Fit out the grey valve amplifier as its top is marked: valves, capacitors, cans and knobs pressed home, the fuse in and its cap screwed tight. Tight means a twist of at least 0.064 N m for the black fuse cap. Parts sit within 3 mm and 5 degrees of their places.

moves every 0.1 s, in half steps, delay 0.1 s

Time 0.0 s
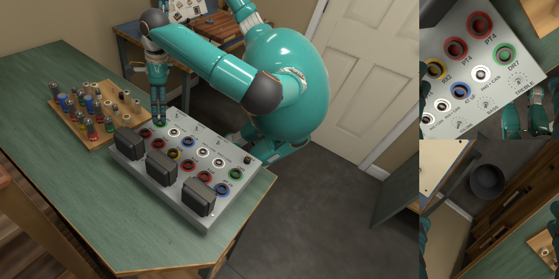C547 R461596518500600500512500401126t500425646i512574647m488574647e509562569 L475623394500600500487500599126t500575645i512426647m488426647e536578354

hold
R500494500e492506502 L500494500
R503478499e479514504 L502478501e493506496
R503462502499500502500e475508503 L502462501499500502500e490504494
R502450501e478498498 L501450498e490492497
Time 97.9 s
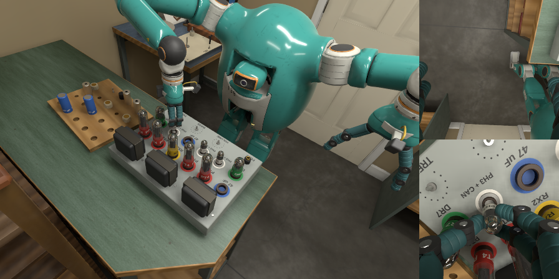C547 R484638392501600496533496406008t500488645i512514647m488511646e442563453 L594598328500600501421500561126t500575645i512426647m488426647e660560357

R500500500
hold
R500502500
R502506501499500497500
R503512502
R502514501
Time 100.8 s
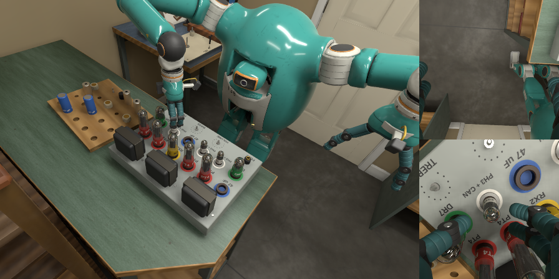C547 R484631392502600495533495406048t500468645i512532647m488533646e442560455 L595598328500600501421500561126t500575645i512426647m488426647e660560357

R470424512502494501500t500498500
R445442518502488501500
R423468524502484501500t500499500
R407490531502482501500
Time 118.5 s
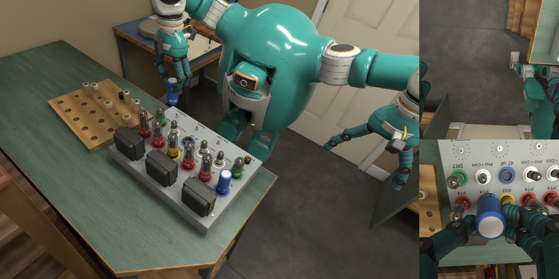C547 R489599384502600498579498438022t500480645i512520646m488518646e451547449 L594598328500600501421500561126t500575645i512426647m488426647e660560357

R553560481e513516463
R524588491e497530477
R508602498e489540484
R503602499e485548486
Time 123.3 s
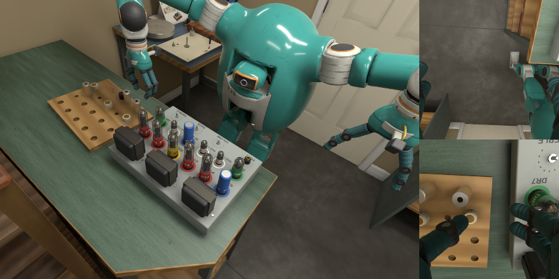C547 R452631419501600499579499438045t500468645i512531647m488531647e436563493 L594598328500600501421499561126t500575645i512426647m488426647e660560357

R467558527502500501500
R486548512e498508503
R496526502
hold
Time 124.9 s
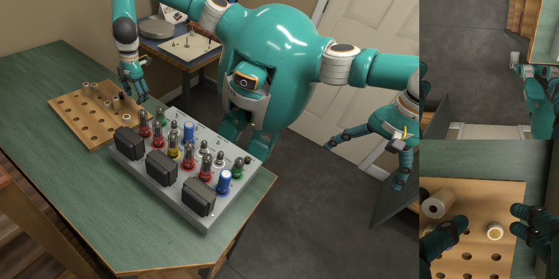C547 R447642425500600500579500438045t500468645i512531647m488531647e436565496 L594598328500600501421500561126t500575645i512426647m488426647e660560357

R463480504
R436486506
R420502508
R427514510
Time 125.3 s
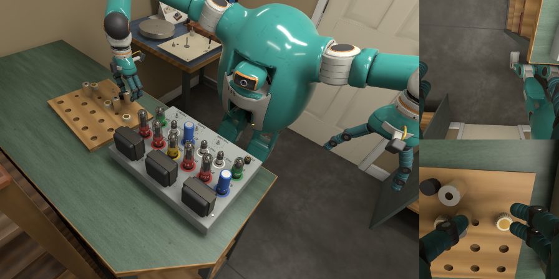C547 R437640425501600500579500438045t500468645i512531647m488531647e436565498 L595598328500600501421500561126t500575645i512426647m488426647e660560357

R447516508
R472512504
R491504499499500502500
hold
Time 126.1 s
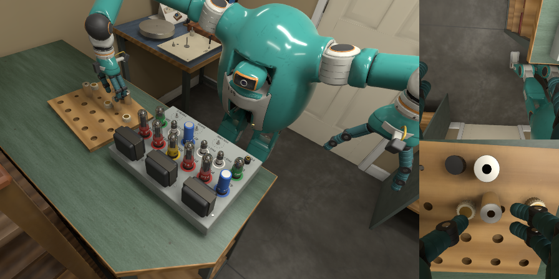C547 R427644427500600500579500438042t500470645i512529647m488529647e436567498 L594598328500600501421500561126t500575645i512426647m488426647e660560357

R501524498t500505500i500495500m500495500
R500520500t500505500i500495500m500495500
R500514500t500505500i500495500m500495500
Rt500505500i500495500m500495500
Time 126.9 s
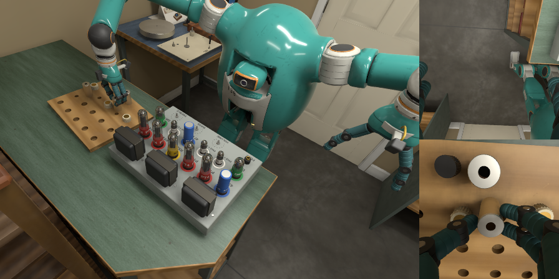C547 R427649426500600500579500438021t500481646i512519647m488518647e435569497 L594598328500600501421500561126t500575645i512426647m488426647e660560357

Rt500506498i500495498m500496499
Rt500517493i500489495m500491496
Rt500525489i500483493m500485493
R500496500t500519492i500486495m500488495
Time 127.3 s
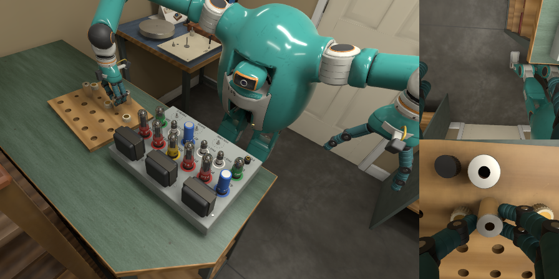C547 R427649427500600500579500438018t500482645i512518647m488516646e435569497 L594598328500600501421500561126t500575645i512426647m488426647e660560357

R500478500
R500452500i500485495
R500426500e508474510
R507410497e509470508
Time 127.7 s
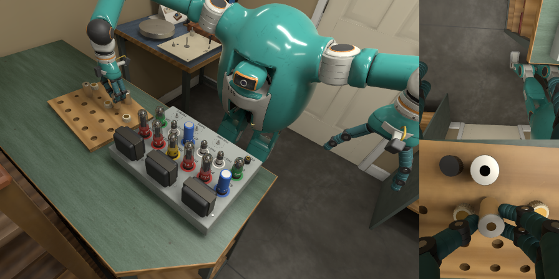C547 R427643427500600500579500438017t500483645i512518647m488516646e436566499 L594598328500600501421500561126t500575645i512426647m488426647e660560357

R523406486500494500500e508470495
R542418472500490500500t500519492i500484494m500487495
R562440458501486498500t500517493i500485494m500488495
R576462447503482499500
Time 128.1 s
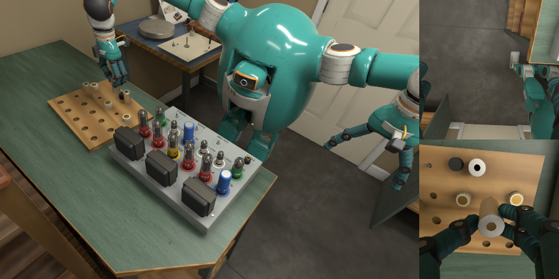C547 R434624422500600499582499442017t500483645i512518647m488516646e437561495 L594598328500600501421500561126t500575645i512426647m488426647e660560357

R583476443500480500500
R586484442500480500500
R587488440501480498500e504484428
R587490440501478498500e508486421
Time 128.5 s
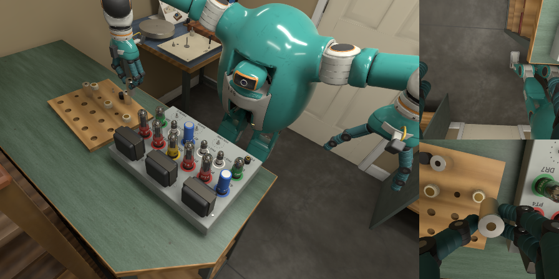C547 R452619410500600500589500455017t500482645i512518647m488516646e437558480 L594598328500600501421500561126t500575645i512426647m488426647e660560357

R587490440499478497500e512488421
R587488440498480499500e518488420
R586488442498480499500e524488417
R586488442499480497500e529490417
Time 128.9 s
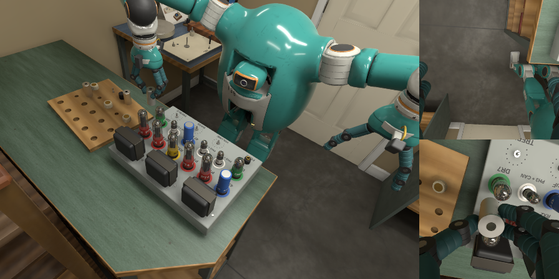C547 R471616397501600500595499470017t500482645i512518647m488516646e441555463 L594598328500600501421500561126t500575645i512426647m488426647e660560357

R586490442499480497500e534492416
R584490441498480499500e540492417
R584490441498480499500e546494418
R587488440498478499500e553494420
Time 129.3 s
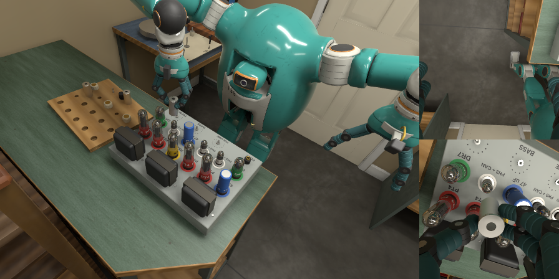C547 R489614384502600500599498484017t500482645i512518647m488516646e450554444 L594598328500600501421500561126t500575645i512426647m488426647e660560357

R588490443500478500500e558496423
R589490441500480500500e563500426
R587494440498480499500e567502431
R583508443499480497500e567510435
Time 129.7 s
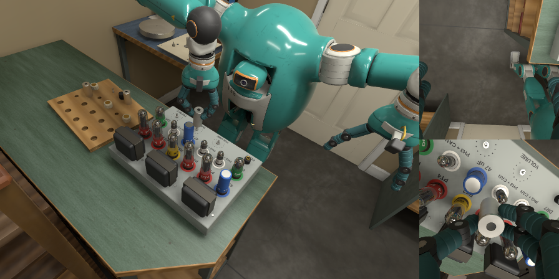C547 R508612371502600501600498500017t500482645i512518647m488516646e464553428 L594598328500600501421500561126t500575645i512426647m488426647e660560357

R571532451499484497500t500520491i500483493m500486494e556520445
R553548462498488499500t500521491i500482493m500485494
R528554480498492499500
R511548493
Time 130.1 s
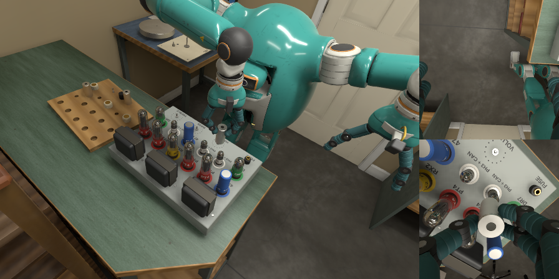C547 R522619361503600501599497511017t500483645i512517647m488516646e473559418 L595598328500600501421500561126t500575645i512426647m488426647e660560357

R501528498
R500510500
hold
hold
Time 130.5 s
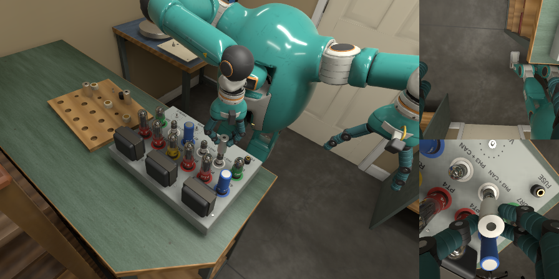C547 R522624361503600500599497512017t500483645i512517647m488516646e473561418 L594598328500600501421500561126t500575645i512426647m488426647e660560357

R499506502499500502500
R499514502501500503500
R499524502
R500534500
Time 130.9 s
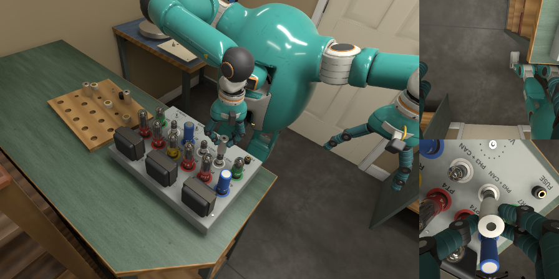C547 R522626361502600501599498512017t500483645i512517647m488516646e473562417 L594598328500600501421500561126t500575645i512426647m488426647e660560357

R500540500
R500542500
R500538500e500514496
R500528500
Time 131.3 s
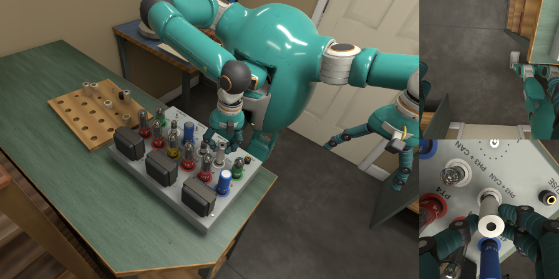C547 R522635361502600501599498512017t500483645i512517647m488516646e473566416 L594598328500600501421500561126t500575645i512426647m488426647e660560357

R500520500
R500516500
hold
R500502500
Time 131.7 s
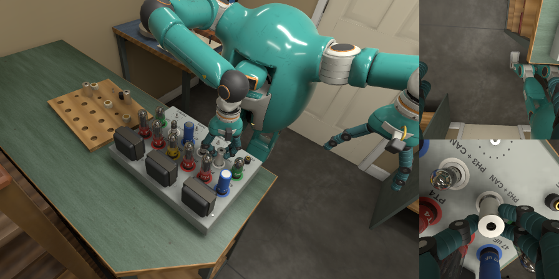C547 R522639361502600501599498512017t500483645i512517647m488516646e473568416 L594598328500600501421500561126t500575645i512426647m488426647e660560357

Rt500523489i500480492m500483493
hold
Rt500519492i500484494m500486495
Rt500506498i500495499m500495499
R500500500t500499500i500501500m500501500
Rt500498500i500502500m500502500
R500500500t500497500i500503500m500503500
R500496500t500496500i500504500m500504500
R500488500t500494500i500505500m500507500
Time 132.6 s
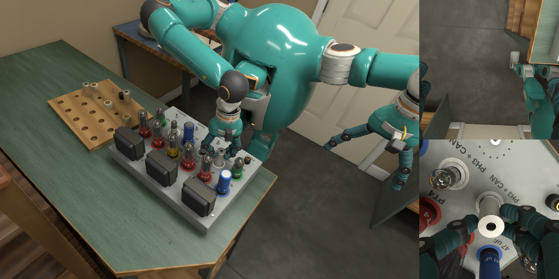C547 R522639361502600501599498512023t500479645i512520647m488518646e473568416 L594598328500600501421500561126t500575645i512426647m488426647e660560357

R500472500499500502500t500496500m500505500
R504464500498500503500i500502500
R526474504
R544492505
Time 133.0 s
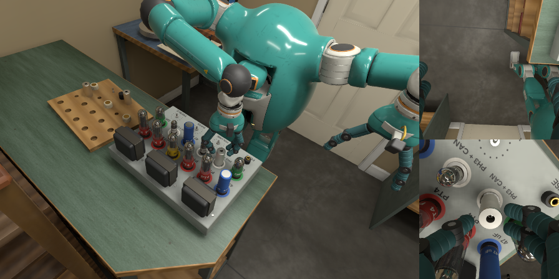C547 R523633361500600500599500512032t500475645i512524647m488524647e474564416 L594598328500600501421500561126t500575645i512426647m488426647e660560357

R533510503
R513520501
R502528501
R502534501e500512496
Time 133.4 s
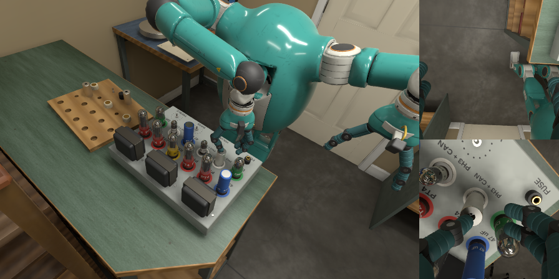C547 R529633362499600499599501512034t500473645i512524647m488524647e477564414 L594598328500600501421500561126t500575645i512426647m488426647e660560357

R503534502t500502501
R504526500
R504494500t500502502
R503464502t500502502
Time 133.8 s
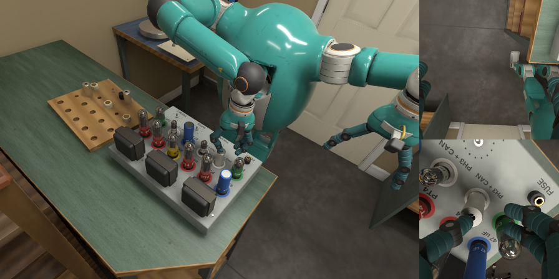C547 R528634362498600499599502512034t500473645i512524647m488524647e478564414 L594598328500600501421500561126t500575645i512426647m488426647e660560357

R500460500500500496500
hold
R499496502t500499500
hold
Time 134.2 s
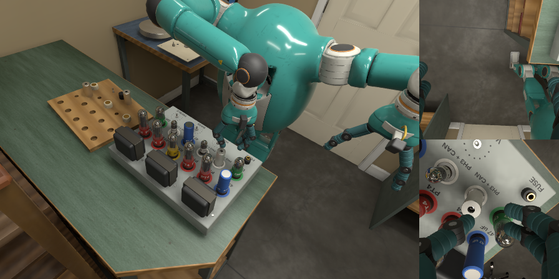C547 R529628362500600500599500512032t500475646i512524647m488524647e477562415 L595598328500600501421500561126t500575645i512426647m488426647e660560357

hold
hold
R487486511500504500500t500494500i500506500m500507500
R470474524500508500500
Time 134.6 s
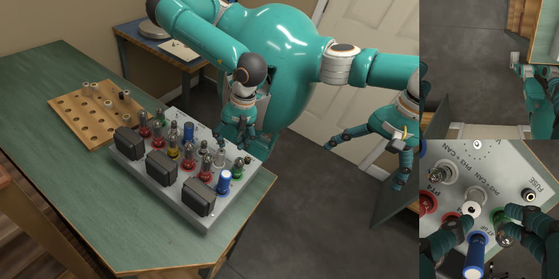C547 R529628362500600500599500512033t500474646i512524647m488524647e476561416 L594598328500600501421500561126t500575645i512426647m488426647e660560357

R444476543500512500500e447476543
R426488558500516500500e430478558
R414496565500520500500e423486571
R412502569502522501500e425494574
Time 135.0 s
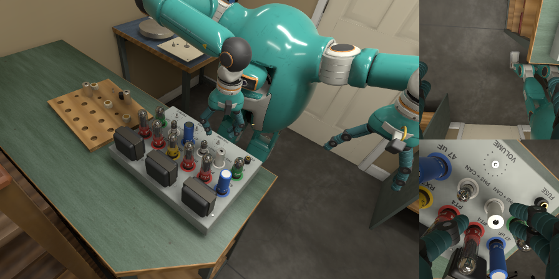C547 R516624372500600499600500502045t500469646i512530647m488531647e462557428 L594598328500600501421499561126t500575645i512426647m488426647e660560357

R412506569502522501500e429498581
R412508569503520499500e435498585
R413504567500520500500
R412506569500522500500
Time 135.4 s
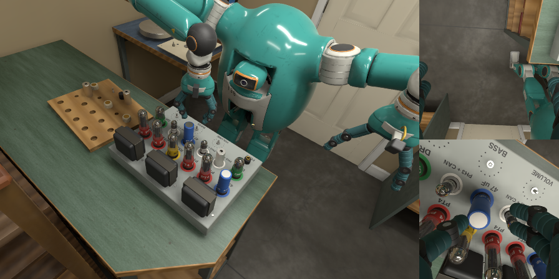C547 R497624387500600500599500486045t500469646i512530647m488531647e448556446 L594598328500600501421499561126t500575645i512426647m488426647e660560357

R412506569502520501500
R412504569502520501500
R413506567502520501500e473500600
R413506567500520500500
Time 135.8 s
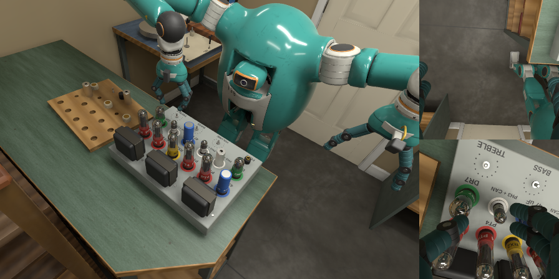C547 R478626402500600499596500470045t500469646i512530647m488531647e439557468 L594598328500600501421499561126t500575645i512426647m488426647e660560357

R413504567500522500500
R412506569502522501500
R413506567502520501500
R413506567500520500500
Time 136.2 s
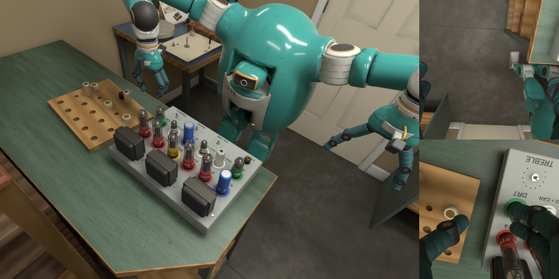C547 R459627417500600500590500456045t500469646i512530647m488531647e437560490 L594598328500600501421499561126t500575645i512426647m488426647e660560357

R413510567500520500500
R417520565502520501500
R426540558502518501500
R440558546500514500500
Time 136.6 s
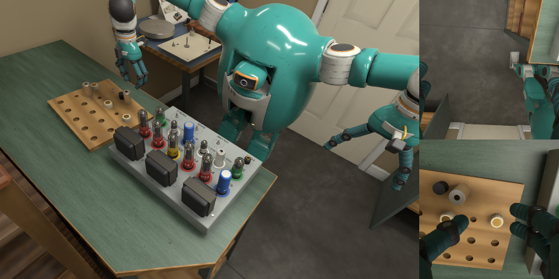C547 R441630432500600500582500443045t500469646i512530647m488531647e439563507 L594598328500600501421499561126t500575645i512426647m488426647e660560357

R462562529500510500500
R484552511e499506497
R496532502
hold
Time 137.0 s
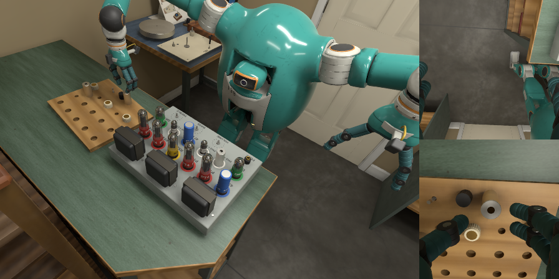C547 R434642437500600500579500438045t500469646i512530647m488531647e439564509 L594598328500600501421500561126t500575645i512426647m488426647e660560357

hold
hold
R503512499t500506500i500494500m500495500
R505524499
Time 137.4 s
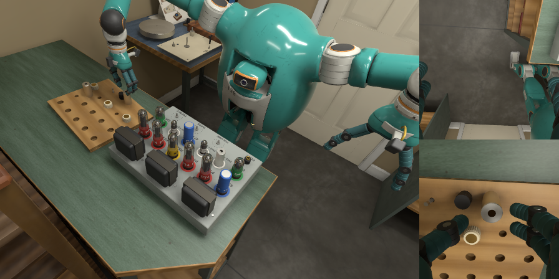C547 R434643437500600500579500438043t500470646i512529647m488530647e439565509 L594598328500600501421500561126t500575645i512426647m488426647e660560357

R504528500t500506500i500494500m500495500
R502524501t500506500i500494500m500495500
R500520500t500506500i500494500m500495500
R500514500t500506500i500494500m500495500
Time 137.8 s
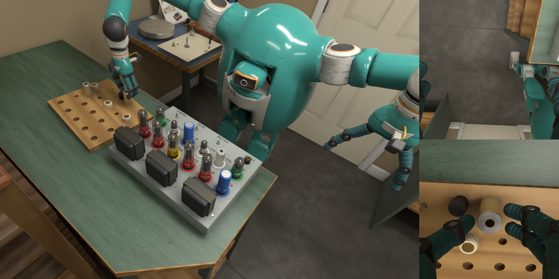C547 R435649437500600500579500438028t500478646i512522647m488524647e439566507 L594598328500600501421500561126t500575645i512426647m488426647e660560357

R500506500t500506499i500494499m500495500
Rt500506499i500494499m500495500
Rt500501500i500499500m500495500
Rm500495500
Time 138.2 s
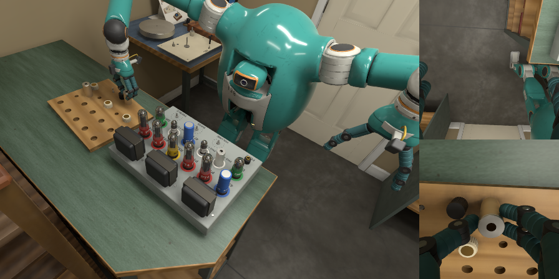C547 R435650437500600500579500438021t500481646i512519647m488519647e438566507 L594598328500600501421500561126t500575645i512426647m488426647e660560357

Rt500506498i500495498m500497499
Rt500516494i500488496m500491497
Rt500521491i500484494m500488495
Rm500487495
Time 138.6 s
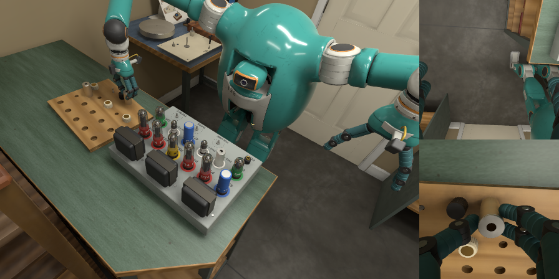C547 R435650437500600500579500438018t500483645i512518647m488517647e438566507 L594598328500600501421500561126t500575645i512426647m488426647e660560357

R500496500i500484494
R500476500t500518492m500487495
R501450498
R501424498
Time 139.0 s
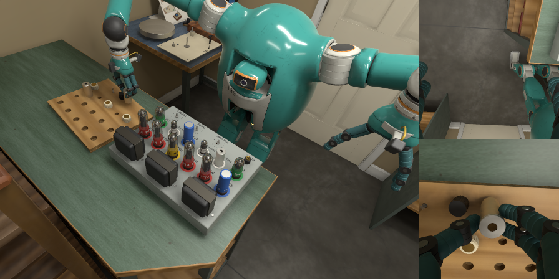C547 R435644437500600500579500438017t500483645i512518647m488517646e439565508 L594598328500600501421500561126t500575645i512426647m488426647e660560357

R506404494500498500500
R524406479500494500500t500519492i500483494m500486495
R546420462501488498500t500521490i500481493m500484494
R563442445501482498500t500520491i500482493m500485494e492478447
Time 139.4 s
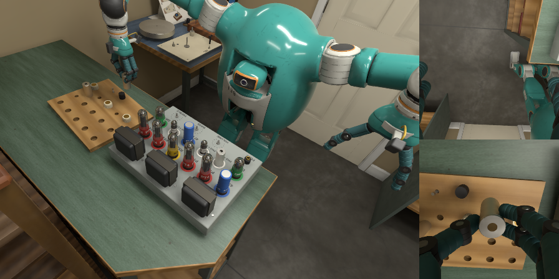C547 R440625433500600499581500442017t500483645i512518647m488517646e440561507 L594598328500600501421500561126t500575645i512426647m488426647e660560357

R574462435501480498500t500518492i500484494m500487495e489478428
R581478430501480498500e489482417
R582488428500480500500e493486407
R582488428498478499500e498488406
